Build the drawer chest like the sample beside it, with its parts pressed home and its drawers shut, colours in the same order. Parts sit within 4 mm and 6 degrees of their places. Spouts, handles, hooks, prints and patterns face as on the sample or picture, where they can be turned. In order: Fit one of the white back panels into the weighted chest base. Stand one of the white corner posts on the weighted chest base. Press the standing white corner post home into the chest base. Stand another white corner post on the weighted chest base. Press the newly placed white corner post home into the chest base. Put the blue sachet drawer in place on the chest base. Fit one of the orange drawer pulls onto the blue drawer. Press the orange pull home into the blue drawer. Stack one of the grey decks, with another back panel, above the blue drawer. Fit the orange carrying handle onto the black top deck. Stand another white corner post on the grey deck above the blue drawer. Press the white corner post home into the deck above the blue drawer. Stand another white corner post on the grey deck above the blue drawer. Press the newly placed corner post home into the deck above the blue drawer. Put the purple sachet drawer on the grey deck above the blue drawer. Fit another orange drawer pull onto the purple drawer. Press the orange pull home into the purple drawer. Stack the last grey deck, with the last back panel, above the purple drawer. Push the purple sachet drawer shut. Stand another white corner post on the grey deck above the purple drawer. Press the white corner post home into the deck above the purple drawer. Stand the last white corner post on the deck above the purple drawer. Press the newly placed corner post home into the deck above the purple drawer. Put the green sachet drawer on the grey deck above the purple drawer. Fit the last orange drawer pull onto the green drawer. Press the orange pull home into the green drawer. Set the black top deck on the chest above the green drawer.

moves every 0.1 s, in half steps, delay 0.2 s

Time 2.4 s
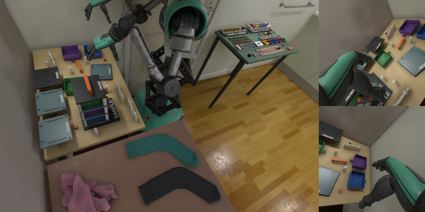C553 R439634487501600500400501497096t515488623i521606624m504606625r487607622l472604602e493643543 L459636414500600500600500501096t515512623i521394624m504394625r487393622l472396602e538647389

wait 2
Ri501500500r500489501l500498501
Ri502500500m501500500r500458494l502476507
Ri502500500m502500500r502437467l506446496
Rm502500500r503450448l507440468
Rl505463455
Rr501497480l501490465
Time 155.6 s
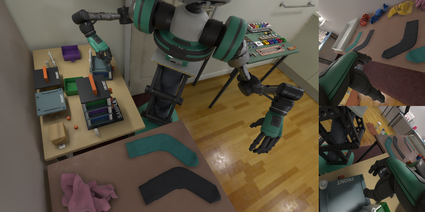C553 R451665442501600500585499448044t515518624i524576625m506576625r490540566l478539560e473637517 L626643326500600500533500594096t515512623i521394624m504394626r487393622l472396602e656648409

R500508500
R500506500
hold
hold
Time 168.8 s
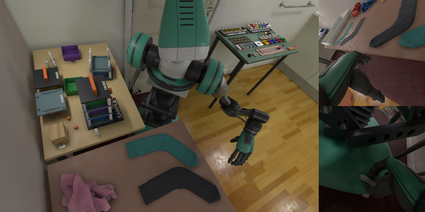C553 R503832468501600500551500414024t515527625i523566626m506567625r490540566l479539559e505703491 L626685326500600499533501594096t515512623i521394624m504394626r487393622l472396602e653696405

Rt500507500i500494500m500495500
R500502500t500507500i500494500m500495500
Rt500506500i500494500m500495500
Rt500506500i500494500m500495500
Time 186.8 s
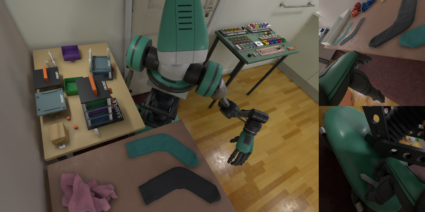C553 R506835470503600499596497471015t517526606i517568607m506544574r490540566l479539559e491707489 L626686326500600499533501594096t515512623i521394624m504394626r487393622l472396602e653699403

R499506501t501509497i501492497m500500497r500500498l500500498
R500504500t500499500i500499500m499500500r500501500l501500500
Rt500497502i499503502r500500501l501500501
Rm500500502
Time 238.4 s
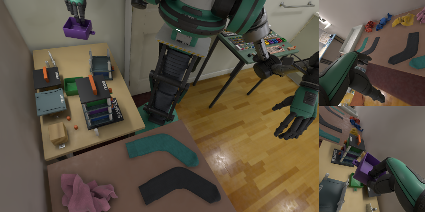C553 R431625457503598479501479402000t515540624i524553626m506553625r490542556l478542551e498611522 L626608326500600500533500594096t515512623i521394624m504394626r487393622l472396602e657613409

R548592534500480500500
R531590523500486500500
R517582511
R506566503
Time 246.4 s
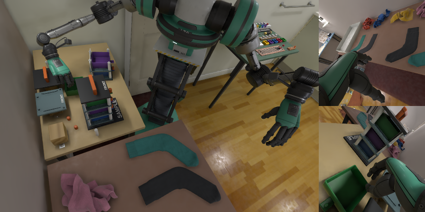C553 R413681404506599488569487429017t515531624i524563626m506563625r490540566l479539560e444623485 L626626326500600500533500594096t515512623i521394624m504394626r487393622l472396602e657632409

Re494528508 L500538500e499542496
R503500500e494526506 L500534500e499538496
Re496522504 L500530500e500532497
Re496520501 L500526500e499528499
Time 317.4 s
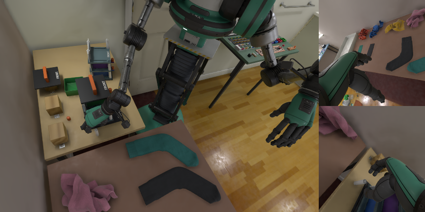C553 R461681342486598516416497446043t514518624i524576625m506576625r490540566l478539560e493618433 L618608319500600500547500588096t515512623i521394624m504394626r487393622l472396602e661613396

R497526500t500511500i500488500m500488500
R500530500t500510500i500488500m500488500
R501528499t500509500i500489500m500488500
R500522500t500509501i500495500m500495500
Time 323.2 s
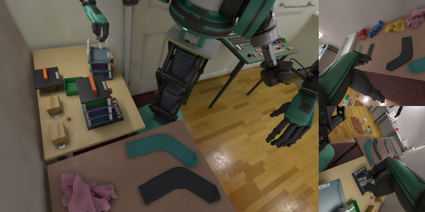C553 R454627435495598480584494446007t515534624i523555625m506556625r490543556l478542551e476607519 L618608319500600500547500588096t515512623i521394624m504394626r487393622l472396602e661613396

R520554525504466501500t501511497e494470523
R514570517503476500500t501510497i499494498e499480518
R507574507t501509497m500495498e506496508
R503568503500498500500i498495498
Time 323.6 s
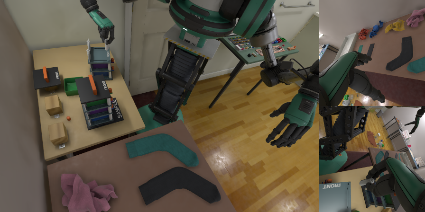C553 R459636441499598482595495469006t515534624i524555625m506556625r490543556l478542551e476603523 L618608319500600500547500588096t515512623i521394624m504394626r487393622l472396602e661613396

R501550501m500496498
R500528500i499496498
Rt501510497i499495498
Rt501512497i499494498m499495498
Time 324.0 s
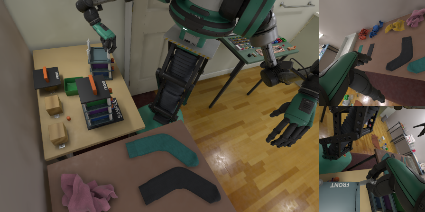C553 R459650442500598482596495471007t515533624i523555625m507556625r490543556l478542551e477604523 L618608319500600500547500588096t515512623i521394624m504394626r487393622l472396602e661613396

Rt501513496m499494497
Ri498493498
R499498499503498497500t501512496
R494500497503498494500t501511496i498494497
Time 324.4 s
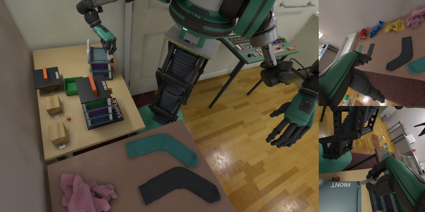C553 R459650441499598482596495471006t515534624i524555625m506556625r490543556l478542551e477604523 L618608319500600500547500588096t515512623i521394624m504394626r487393622l472396602e661613396

R494502497t500510497
R499506499501500499500t500509498i499494498m500495498
R500508500t501512497
R500510500t501513496i499493498m500494498
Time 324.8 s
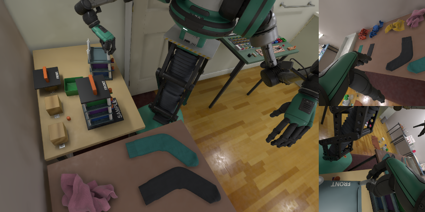C553 R459650441502599483596493472007t515534624i523555625m506556624r490543556l478542551e476604522 L618608319500600500547500588096t515512623i521394624m504394626r487393622l472396602e661613396

R500512500t501511496i499494497
R500512500t500508498i499495498m500495498
R500508500t500506498i499496498m500496498
hold
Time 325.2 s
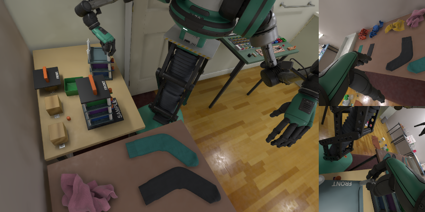C553 R459653441502599484596493472006t515534624i524555625m506556625r490543556l478542551e476604521 L618608319500600500547500588096t515512623i521394624m504394626r487393622l472396602e661613396

Rt501507498m500497498
Rt501510497m500496498
Rt501509498m500497499
R500500500t500503500i500499500m500499500
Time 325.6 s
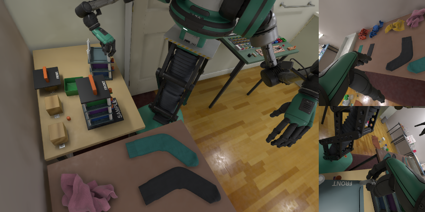C553 R459653441502599484596493472007t515533624i524555625m506556624r490543556l478542551e476604521 L618608319500600500547500588096t515512623i521394624m504394626r487393622l472396602e661613396

R500496500t500499500i500501500m500501500
Rt500498500
Rt500498500i500502500m500501500
Rt500497500i500502500m500502500
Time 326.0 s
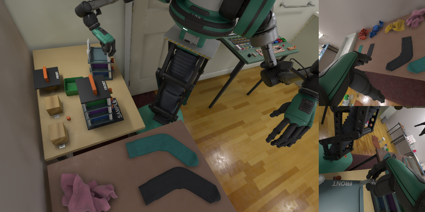C553 R459653441502599484596493472010t514532624i524556625m506557625r490543556l478542551e476604521 L618608319500600500547500588096t515512623i521394624m504394626r487393622l472396602e661613396

Rt500495500i500507500m500508500r500499501l500499501
Rt500490500i500513500m500513500r500499502
R500496500t501487500i500517500m500516500r500498506l501498505
R500482500t501491500r500499504l501499504
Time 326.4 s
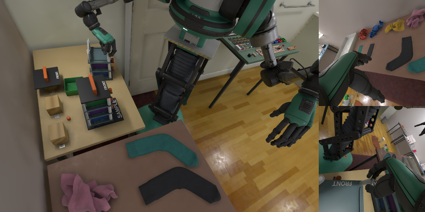C553 R459653441502599484596493472023t514526624i524563625m506565625r490542557l478541551e476604521 L618608319500600500547500588096t515512623i521394624m504394626r487393622l472396602e661613396

R497466500
R484464499508500500500t500499500r500498503l501499503
R472470494517500500500r500498503
R466482492521500501500r500499503
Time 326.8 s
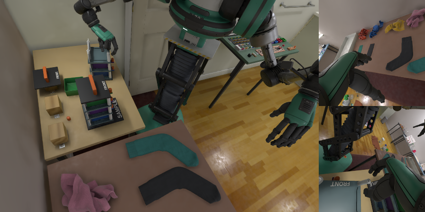C553 R457647441502599486596494472044t515517624i524576625m506576625r490540562l479539556e474603521 L618608319500600500547500588096t515512623i521394624m504394626r487393622l472396602e661613396

R469494494521500501500l500500502
R480498497513500501500r500501501
Rr500501501
Rr500501501
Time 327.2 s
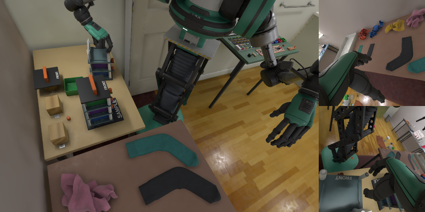C553 R451645440502600500596498472044t515517624i524576625m506576625r490539565l479539559e465597516 L618608319500600500547500588096t515512623i521394624m504394626r487393622l472396602e661613396

R501500501500500500500
hold
hold
R499506499
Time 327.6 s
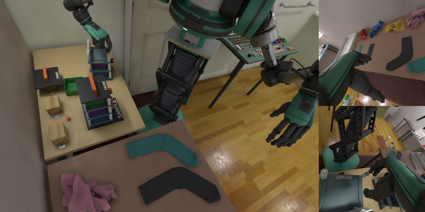C553 R451645440501600500596499472044t515517624i524576625m506576625r490540566l479539559e465597516 L618608319500600500547500588096t515512623i521394624m504394626r487393622l472396602e661613396

R500510500
R500512500
R501514501
R501514501503500500500
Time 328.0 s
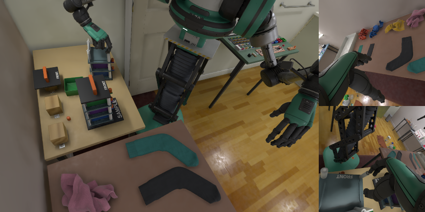C553 R451647440502600500596499472044t515517624i524576625m506576625r490540566l479539559e465598515 L618608319500600500547500588096t515512623i521394624m504394626r487393622l472396602e661613396

R500520503i500501501
R497524503
R496528504
R496532504i500503502
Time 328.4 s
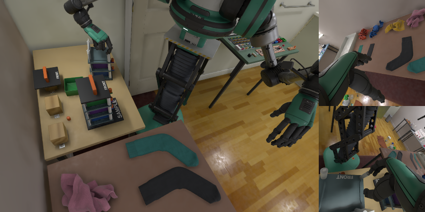C553 R452648440503600501596498472043t515517624i524574624m506576625r490540566l479539559e464598515 L618608319500600500547500588096t515512623i521394624m504394626r487393622l472396602e661613396

R496532504i500504502
hold
R494532506i501506503
hold
Ri501507503
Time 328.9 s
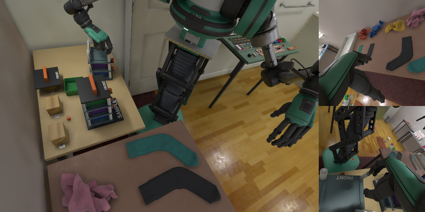C553 R452648440504600500596496472042t515517624i523573624m506576625r490540566l479539559e464598515 L619608319500600500547500588096t515512623i521394624m504394626r487393622l472396602e661613396

R494502500500500500500
Ri501508502
Ri500503500
Ri500497499 L500500500
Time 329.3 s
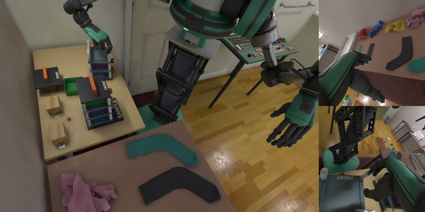C553 R452647440506600500596494472045t515517624i524579627m506576625r490540566l479539559e464598514 L618608319500600500547500588096t515512623i521394624m504394626r487393622l472396602e661613396

Ri500495499
Rt500504500i500503499m500497500
R501498499499500504500t500507499i499496499
R500496500500500506500t500508499i499495499m500497499r500500499l500501499
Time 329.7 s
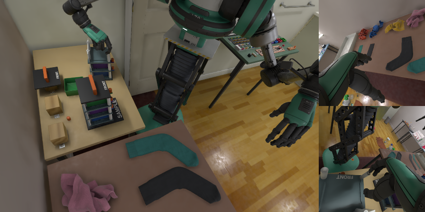C553 R452648440504600500596496472045t515517624i524579626m506576625r490540566l479539559e464598515 L618608319500600500547500588096t515512623i521394624m504394626r487393622l472396602e661613396

R501496501500500506500t500508499i499493500m500497500r500500498l500501498
R503492500t500499501i500498501m500499501r500500501l500500501
R503478497500500497500t500503500i500497500m500499500r500500501l500500501
R507468487499496496500t500496501i501497500m500500501
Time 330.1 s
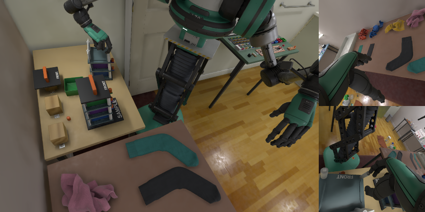C553 R452647440501600500596499472032t515526623i523575625m506572625r490540564l479540558e465598516 L618608319500600500547500588096t515512623i521394624m504394626r487393622l472396602e661613396

R524476465496488501500
R541494439494480508500i500499500
R541514422493474513500
R527530419494470514500
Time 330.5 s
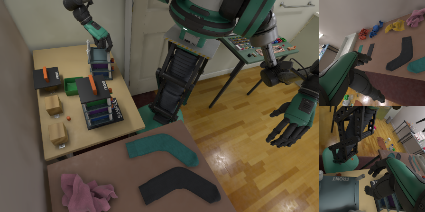C553 R455642435501600498598499478034t515523625i524572626m506572626r490540566l479539559e461596512 L618608319500600500547500588096t515512623i521394624m504394626r487393622l472396602e661613396

R493544428494468514500m500500499
R459554442496468513500
R433558462497468511500
R418558480501470510500
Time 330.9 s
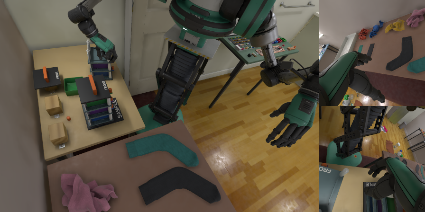C553 R457650419491599494600509500034t515522625i524572625m506571625r490540566l479539559e455599496 L618608319500600500547500588096t515512623i521394624m504394626r487393622l472396602e661613396

R411554496503472508500
R409554506504474510500
R414560513506478508500
R429568514504484507500
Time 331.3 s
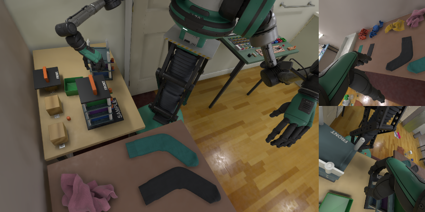C553 R440662415487599492596515522035t515522625i524572625m506572625r490540566l479539559e455602483 L618608319500600500547500588096t515512623i521394624m504394626r487393622l472396602e661613396

R455572511503490506500
R477572506
R492562503500498503500
R497544500
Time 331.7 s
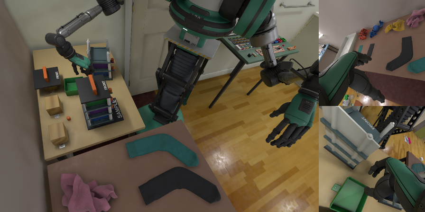C553 R427677417484598494593517533035t515522625i524572625m506572625r490540566l479539559e456605475 L618608319500600500547500588096t515512623i521394624m504394626r487393622l472396602e661613396

R500524500
hold
hold
R500508503501500499500t500502500i500499500
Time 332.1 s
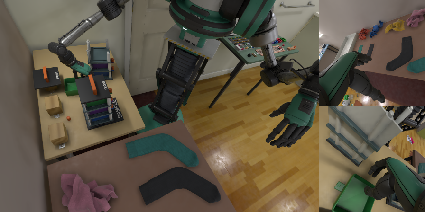C553 R427685417483598493592518534035t515522625i524572625m506572625r490540566l479539559e458607472 L618608319500600500547500588096t515512623i521394624m504394626r487393622l472396602e661613396

R500520506t500506500i500495500m500496500
R500530503i500495500
R499534501t500506500i500495500m500496500
R500530500t500505500i500495500m500496500
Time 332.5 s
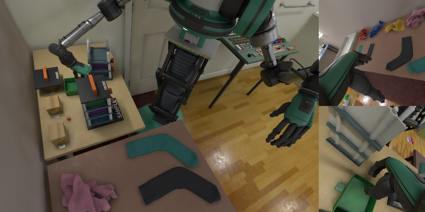C553 R427688418484599494593517534029t515526625i524569626m506570625r490540566l479539559e459608470 L618608319500600500547500588096t515512623i521394624m504394626r487393622l472396602e661613396

R501522501t500505500i500495500m500496500
R500514500t500505500i500495500m500496500
Rt500505500i500494500m500496500
R500502500t500505500i500494500m500496501
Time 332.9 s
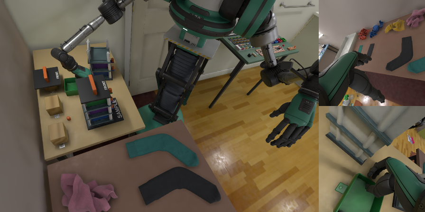C553 R427693418484598494593517534017t515532625i524563626m506564625r490540566l479539559e460609467 L618608319500600500547500588096t515512623i521394624m504394626r487393622l472396602e661613396

Rt500505500i500494500m500496501
Rt500505500i500494500m500495500
Rt500506500i500494500m500494500
Rt500502499i500498499m500494499
